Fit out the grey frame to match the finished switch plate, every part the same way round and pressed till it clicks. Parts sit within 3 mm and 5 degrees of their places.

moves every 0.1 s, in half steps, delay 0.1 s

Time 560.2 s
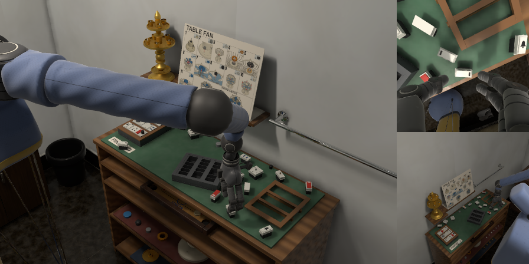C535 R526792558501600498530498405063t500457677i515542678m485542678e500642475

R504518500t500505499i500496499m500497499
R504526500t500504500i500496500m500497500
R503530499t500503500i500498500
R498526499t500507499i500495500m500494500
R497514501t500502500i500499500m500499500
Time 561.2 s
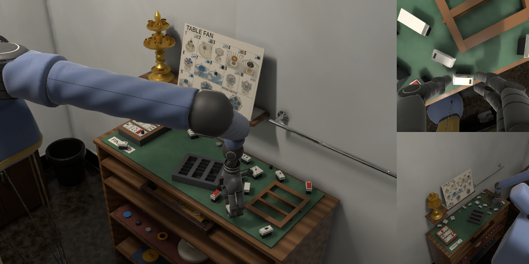C535 R527800558501600498530498405052t500462676i515537678m485537678e501645478

Rt500511500i500489500m500489499
Rt500504499i500497499m500495499
Rt500502500i500498500m500497500
Rt500505499i500496499m500497499
Rt500513497i500490498m500492498
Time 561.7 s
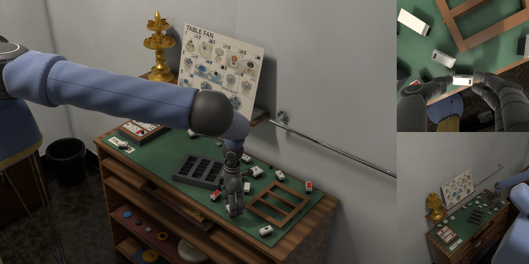C535 R527800558501600498530498405043t500467676i515532678m485531678e501645478

Rt500518494i500486496m500486496
Rt500518494i500486496
Rt500517495
Rm500486496
R497494501
R497480501
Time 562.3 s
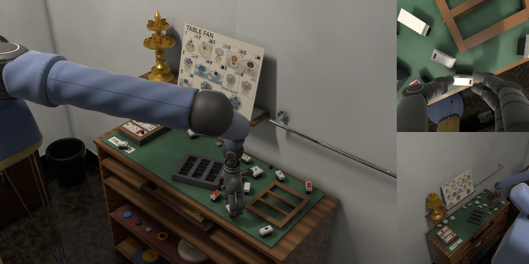C535 R527800558501600498530498405038t500470676i515530678m485530678e501645478

R496462502498504499500
R485436512500518500500
R473420528500536500500e497476489
R458436545500556500500e504484512
R449460560500572500500e511496532
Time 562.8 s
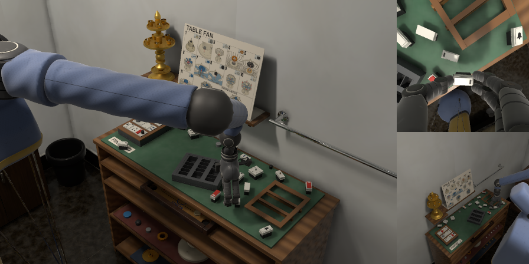C535 R524786562501600498510498401038t500470676i515530678m485530678e500641475

R447482563500578500500
R449492563500578500500
R449498556500578500500
R449496556500580500500
R449496553500582500500e508514540
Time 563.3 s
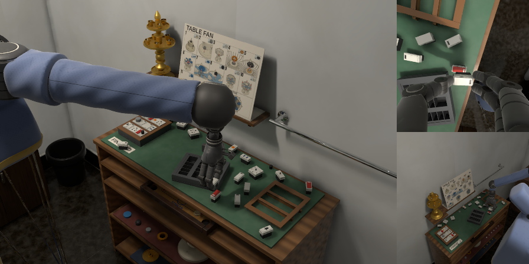C535 R510783578500600499441499420038t500470676i515530678m485530678e503643484

R449496556502582501500e507514542
R449498556502580501500
R449498560499580502500
R448498562499582502500
R445496562500578500500e504522554
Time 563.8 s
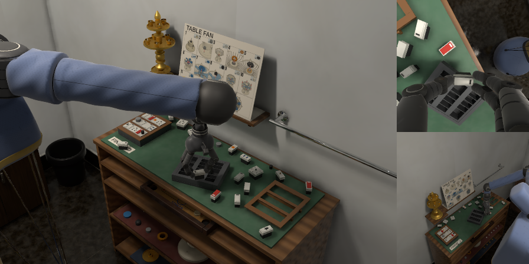C535 R496783594498600500401498484038t500470676i515530678m485530678e505648497

R442496563500570500500e504518559
R446498561501556503500e502518558
R455502550501538503500
R469506530500520500500
R481508516
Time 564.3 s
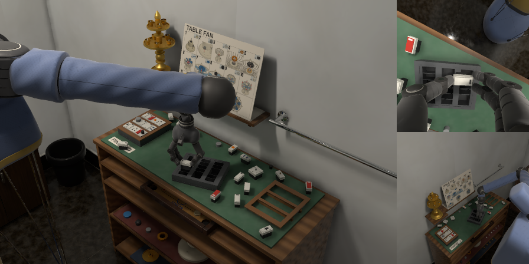C535 R483784610498600501407497537038t500470676i515530678m485530678e505653513

R490506508
hold
R497498501
hold
hold
R496510500500502500500
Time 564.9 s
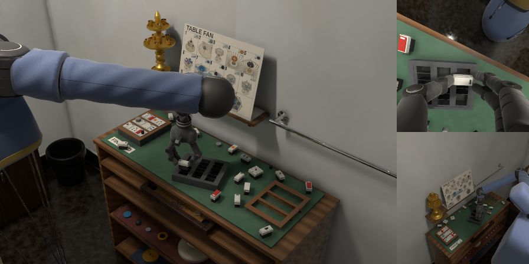C535 R482785611498600501407497537038t500470676i515530678m485530678e505654515

R494524499
R494528499
R494524499
R496518500
R498512499
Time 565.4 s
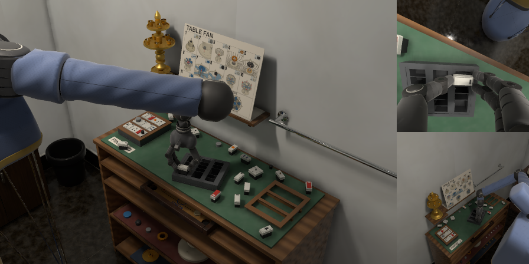C535 R481793611497600501407497538038t500470676i515530678m485530678e505658516

hold
R496500500
hold
R497498501
hold
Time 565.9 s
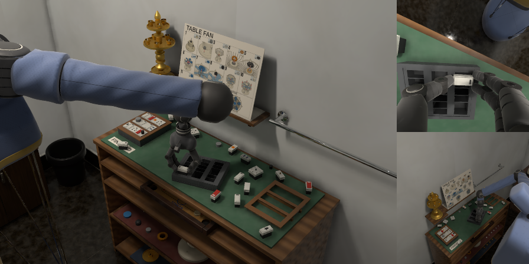C535 R481793611497600501407497538038t500470676i515530678m485530678e504659516

hold
Rt500508498i500493499m500493499
Rt500501500i500499500m500499500
Rt500499500i500501500m500501500
Rt500497500i500503500m500503500
Rt500497500i500504500m500504500
Rt500497500i500504500m500504500
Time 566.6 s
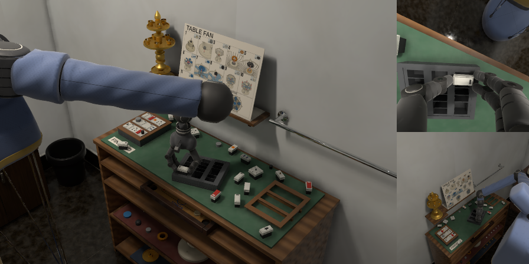C535 R481794611497600501407497538045t500466676i515533678m485533678e504659516

Rt500497500
Rt500497500
hold
hold
R497486501
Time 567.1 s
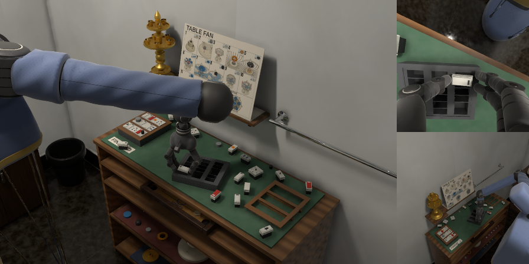C535 R481794611497600501407497538051t500463676i515536678m485536678e504659516

R496466500501500503500
R481456505504500509500
R454460517507500519500e502490482
R451484519509500520500e499502490
R469514512506500513500
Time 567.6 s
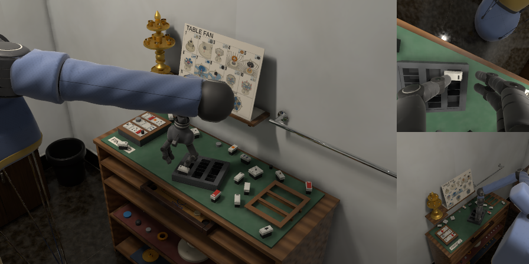C535 R474786614487599506408486537051t500463676i515536678m485536678e505657513

R485534505
R493538503
R497536501
R496536500t500496502
R494530499t500494503
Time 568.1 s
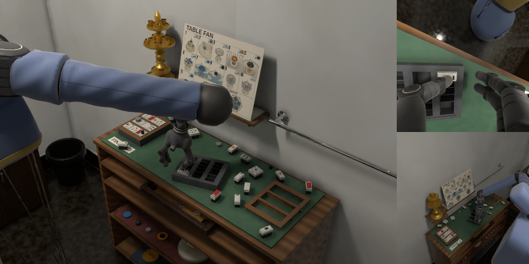C535 R473793615486599506409485538046t500467674i515536678m485536678e504660514

R494530499t500492504
R493522500t500490504
R491508499502500508500t500489505
R493498500t500488505
R494490499t500488504
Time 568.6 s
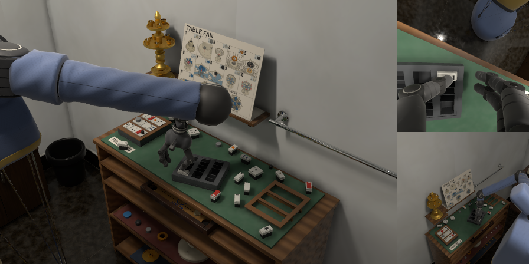C535 R473792615486599506409485538048t500465676i515536678m485536678e504661515

R497488498
Rt500491501
Rt500496500
Rt500499500
Rt500501499
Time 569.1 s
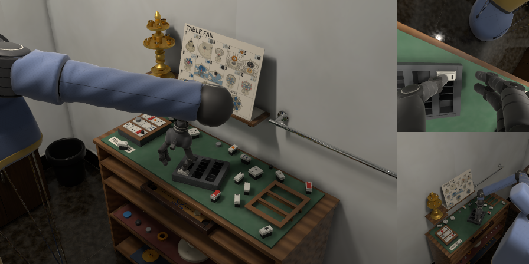C535 R472791615484599507409483538059t500455679i515536678m485536678e504660513

R499490497t500496499i500506500m500506500
R503476495501498498500t500498498
R523470479502484497500t500501499e504474479
R550476453503462495500e503466464
R567486438504442490500t500503500
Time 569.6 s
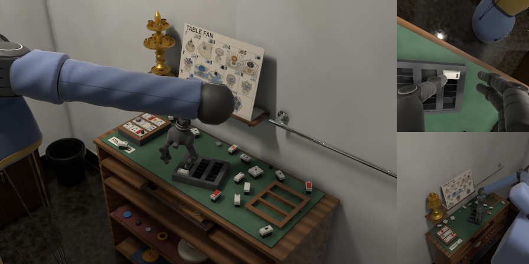C535 R477786611485599506406484529065t500454677i515541678m485542678e505657510

R574494433505428489500
R574498433503420488500
R573496435503416488500e499472464
R569496437500418488500
R568496439499424490500
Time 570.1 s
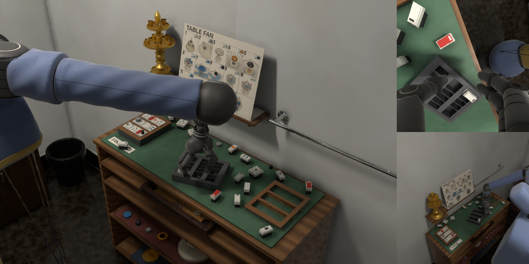C535 R500786591494600501413495452063t500456677i515542678m485542678e504647495

R566500439498434492500
R555510449499448494500
R538518465498466496500
R520522479498484496500e501500503
R507518493499494497500e501502506
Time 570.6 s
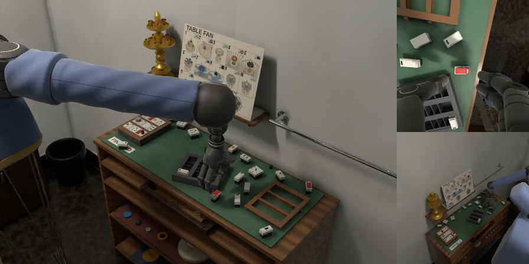C535 R513789579498600498439497421063t500456677i515542678m485542678e504646490

R500508500
hold
hold
R496498500
hold
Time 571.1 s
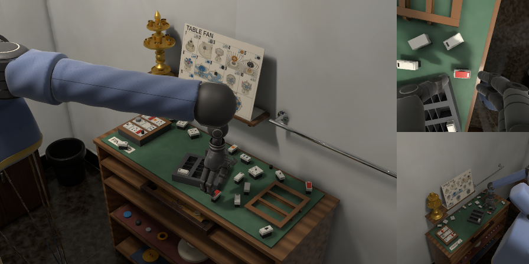C535 R514791579499600498440497420063t500456677i515542678m485542678e504646490

hold
R497498501t500501500i500499500m500499500
R500508500t500502499
R501518498t500508498i500495499m500494499
R499530497500502500500t500502500i500499500m500499500
R498534499t500507499i500494499m500494499
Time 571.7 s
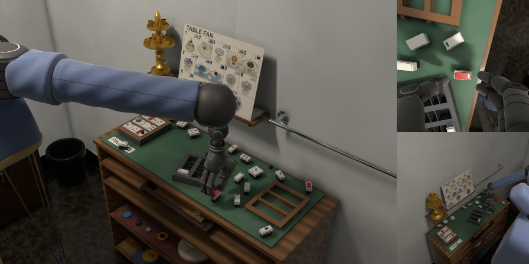C535 R514794579498600498440497420056t500461676i515539677m485539678e504648492

R498528499t500500501i500498501m500498501
R497516501t500505500i500496500m500496500
Rt500498501i500500501m500500501
Rm500501500
hold
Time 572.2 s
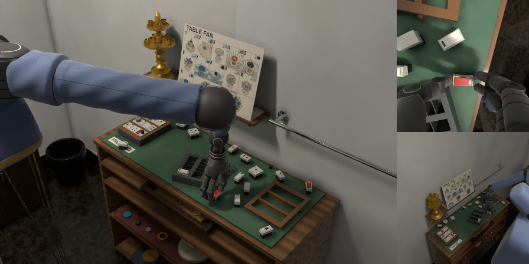C535 R514800579498600498439497420050t500463677i515536678m485536678e504650493

Rt500499500
Rt500505500i500495500m500496500
Rt500508500i500493500m500493500
Rt500505499i500496499m500496499
Rt500503500i500497500m500498500
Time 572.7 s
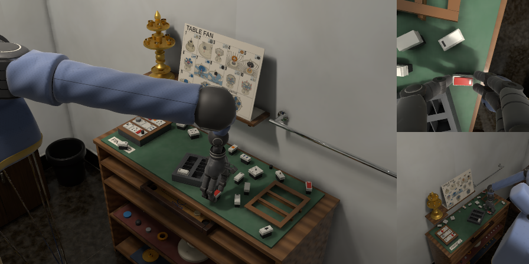C535 R514800579498600498439497420043t500467677i515532678m485533678e504650493

Rt500501500i500499500m500495500
Rt500500501i500500501m500496500
Rt500502500i500499500m500499500
Rt500509497i500494498m500496498
Rt500516495i500488497m500491498
Rt500519494i500486496m500487496
Rt500517495
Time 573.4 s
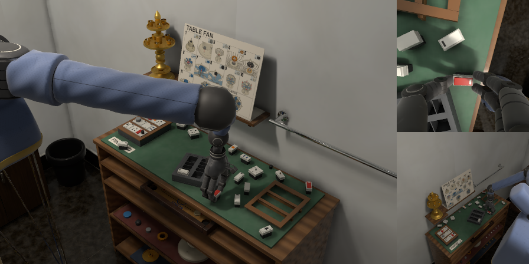C535 R514800579498600498439497420039t500469676i515531678m485531678e504650493

Ri500486496m500486496
R498494499t500517495
R497480501
R493460503500504500500
R483434520500520500500
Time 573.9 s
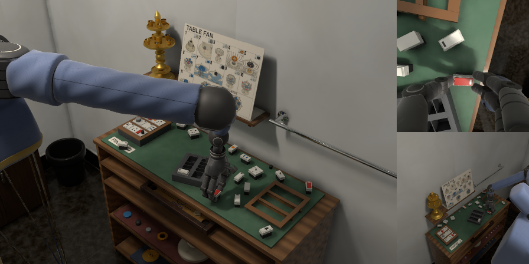C535 R514798579499600498439498421038t500470676i515531678m485531677e504649492

R469420539500538500500e503476507
R458438561498558499500e507488535
R449470572498572499500e508510552
R444488578500578500500e506522558
R448496576500580500500e504524561
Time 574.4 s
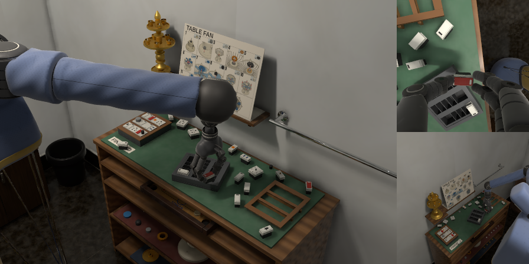C535 R506784591499600499412498453038t500470676i515531678m485531677e505646497

R445498577500580500500e503526568
R442496579500578500500e501528567
R443496577500570500500e499528570
R450498570500552500500e498524564
R461504551502532501500e497520547
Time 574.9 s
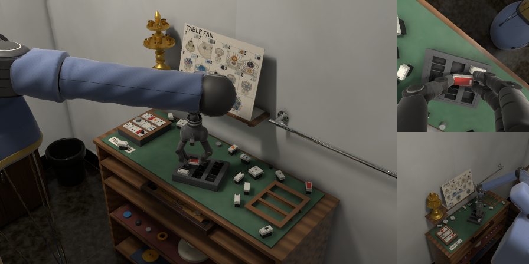C535 R491784613498600501403498524038t500470676i515531678m485531677e505653515

R475508534502516501500
R487508518
R494504506
R494500501
R496498500
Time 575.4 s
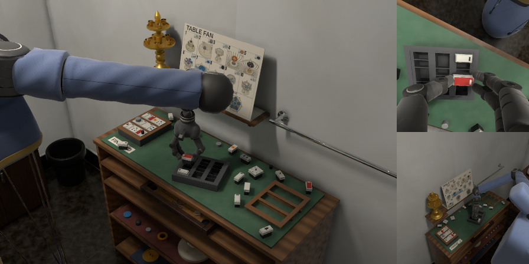C535 R485786622498600501408497538038t500470676i515531678m485531677e505656524

hold
hold
R497510501
R497522501
R498526499502500501500
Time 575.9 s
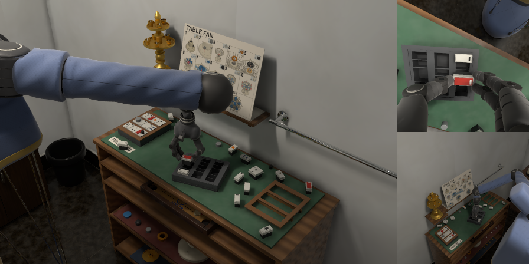C535 R485789622497600501407497538038t500470676i515531678m485531677e504658524

R498522499
R498516499
R497508501
R496504500
hold
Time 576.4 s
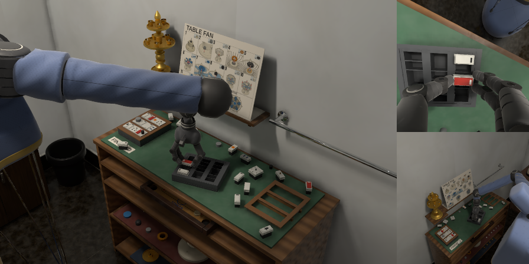C535 R485794622497600502407496538038t500470676i515530678m485530677e504660524

R497498501
hold
Rt500513496i500490498m500490498
Rt500504499i500496499m500497499
Rt500499500i500501500m500501500
Rt500498500i500502500m500502500
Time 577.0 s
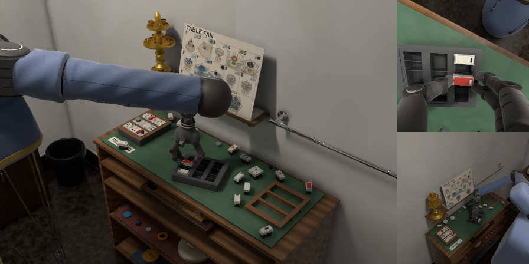C535 R485794622497600502408496538040t500469676i515531678m485531678e504660524

Rt500497500i500503500m500503500
Rt500496500i500504500m500504500
hold
Rt500497500m500501500
R496492500m500501500
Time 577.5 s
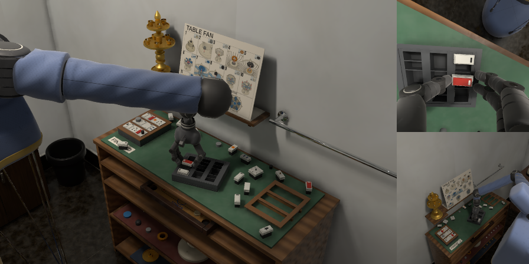C535 R485794622497600502407496538049t500464676i515535678m485535678e504660524

R496476500499500502500
R492458502500500504500t500499500
R469458512504500512500
R450468521509500520500
R457498516507500516500e499510494
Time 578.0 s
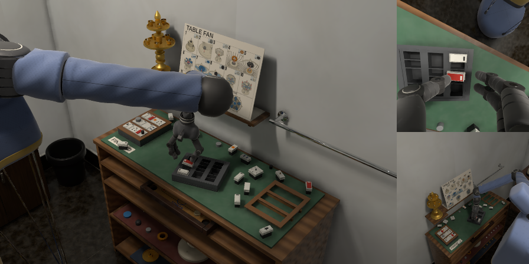C535 R479786624488599505408487538051t500462676i515536678m485536678e504658521

R478526505504500509500e497516505
R491536504
R496536500
R496536500
R496532500t500495502
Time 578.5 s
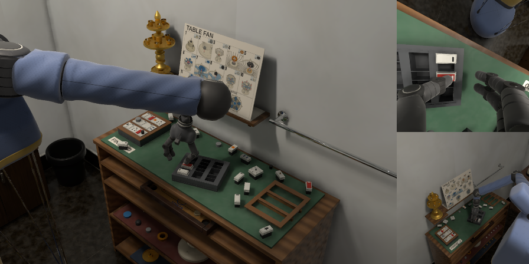C535 R477792625485599506409484538047t500467674i515536678m485536678e504661523

R493532500t500493503
R493528500t500491504
R493516500t500489505
R493504500t500488505
R493494500t500488505
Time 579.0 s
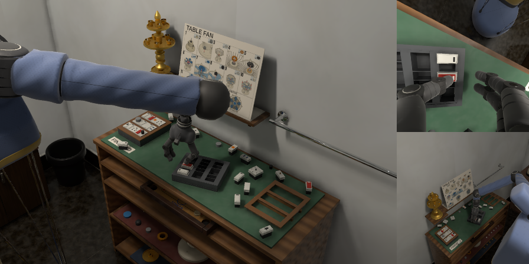C535 R477792625487599506409486538047t500467675i515536678m485536678e504662524

R496488500t500488504
R498490499t500489503
hold
Rt500496500
Rt500498500
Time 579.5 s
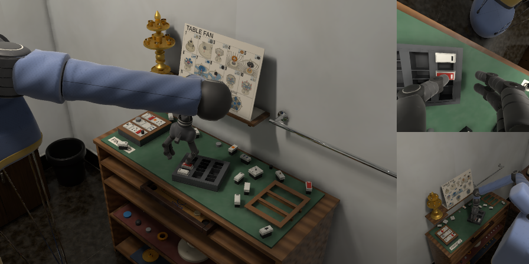C535 R476791625485599507409483537057t500456679i515536678m485536678e504661522

R498496499t500495499i500505500m500505500
R502484497t500495499i500506500m500506500
R510472487500494500500t500498498
R534472464502478497500t500503498
R559482442504458493500t500504499e505468454
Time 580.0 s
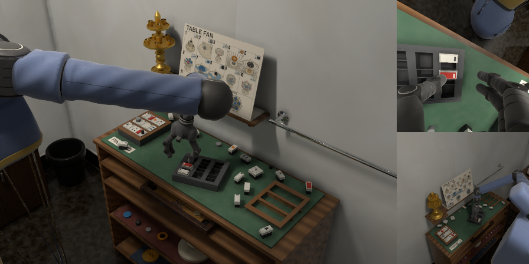C535 R479787623484599507407483533066t500452677i515541678m485541678e504660520

R572490429505440491500e504464451
R579494426505428491500t500502500e503468450
R575498429505422491500e501474453
R572498434505418489500e500476462
R569496437505418489500e499476467
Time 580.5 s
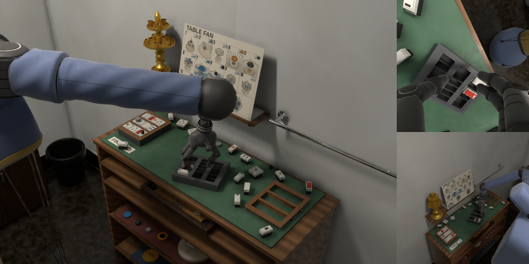C535 R502786602490599503407492463063t500456677i515542678m485542678e505649504

R569496434504418490500e499476467
R570496433501420491500
R569496430500420493500
R571496431500422493500
R570498433499432494500
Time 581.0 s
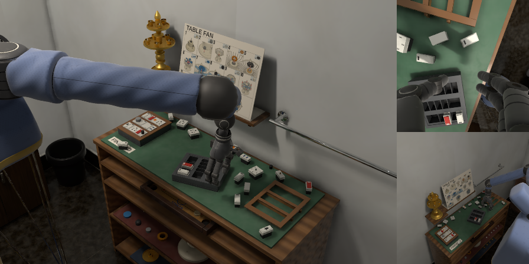C535 R520786585496600500452498412063t500456677i515542678m485542678e505644495

R562502442499444494500e497488482
R548510452498460496500
R533516469498476496500
R515520483499488497500
R506514494
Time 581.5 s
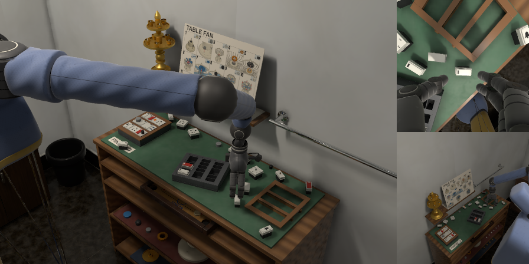C535 R534789572499600497490497401063t500456677i515542678m485542678e504641490

R499506497
hold
R496498500
hold
hold
R497508501500498500500t500502500i500498500m500498500
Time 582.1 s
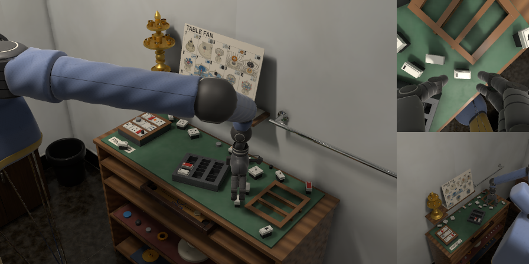C535 R535791572500600498491498400063t500456677i515542678m485542678e504642490

R497520501t500505500i500495500m500496500
R498530499
R498534499t500505500m500497500
R496526500t500502500i500499500
R496514500t500506499i500496500m500496500
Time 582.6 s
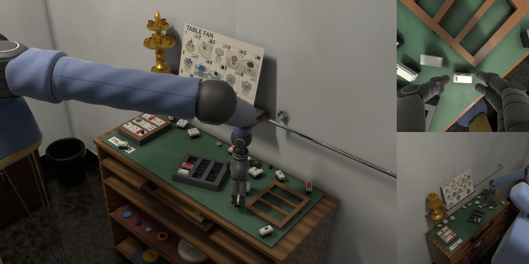C535 R535798572500600498492497400054t500461677i515537678m485538678e504646493

R497504501t500499500i500499500m500499500
Rt500499500i500501500
Ri500502500
hold
Rt500504500i500496500m500496500
Rt500511500i500489500m500489500
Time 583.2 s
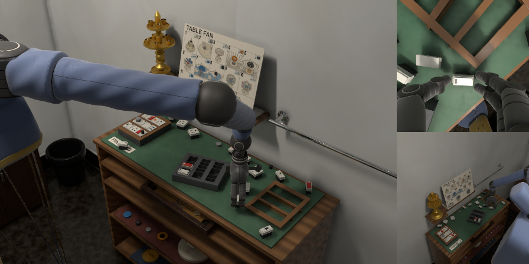C535 R535801572500600498492498400052t500462676i515537678m485536678e504647493

Rt500504500i500497500m500497500
Rt500502500i500498500m500499500
Rt500505498i500496499m500497499
Rt500512497i500490498m500491498
Rt500518494i500486496m500486496
Rt500517495
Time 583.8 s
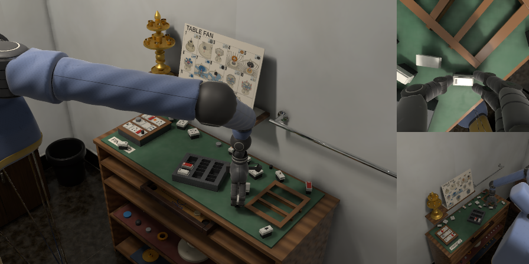C535 R535801572500600498492498400039t500469676i515531678m485531678e504647493

Rt500517495i500486496m500486497
hold
R497492501
R497478501
R493458503500498500500
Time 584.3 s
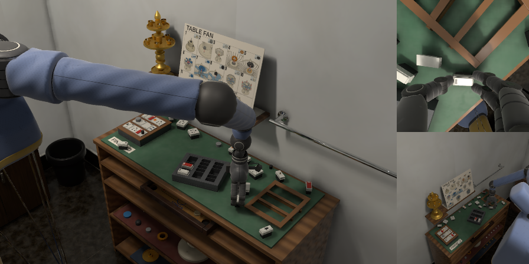C535 R535800572500600498492498400038t500469676i515530678m485530678e504647493

R479434515500488500500e502470497
R459422531500472500500
R433438555500454500500
R413470573500438500500
R404488584500426500500e512490576
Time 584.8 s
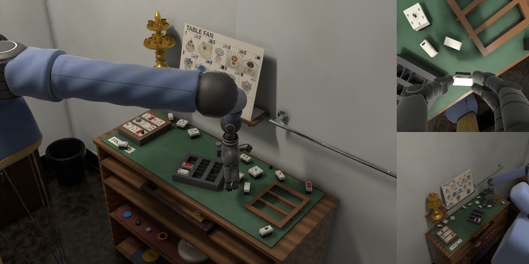C535 R521784583501600499525498403038t500469676i515530678m485530678e505639495

R402496583499422502500
R403496581499422502500
R404496579500424500500
R410496574500434500500e502496584
R416498568500446500500e500496580
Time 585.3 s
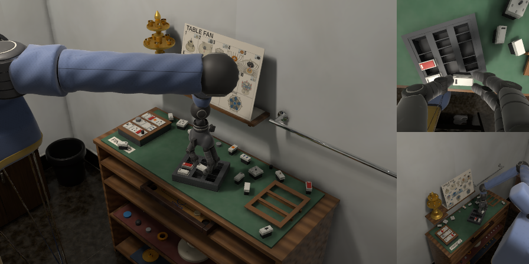C535 R498784603503600498579497439038t500469676i515530678m485530678e507637514

R432500557500462500500e497504569
R445502544499476502500e497510550
R464506527501488503500e497510531
R479508515
R490506505
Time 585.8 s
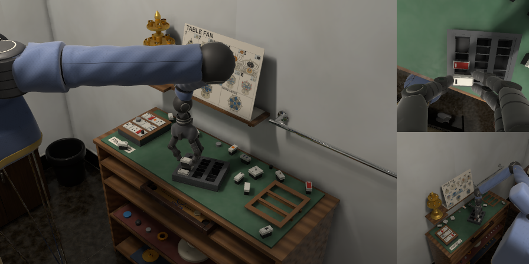C535 R483786616502600499593497462038t500469676i515530678m485530678e506637531

hold
R497498501
hold
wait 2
R498510499498500499500
R496522500
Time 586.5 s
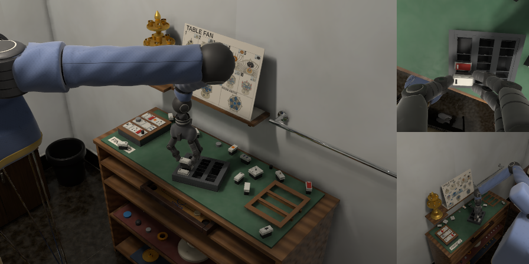C535 R483787617502600499593498462038t500469676i515530678m485530678e506638533

R496524500498498499500
R497520501
R497514501501500498500
R498510499
hold
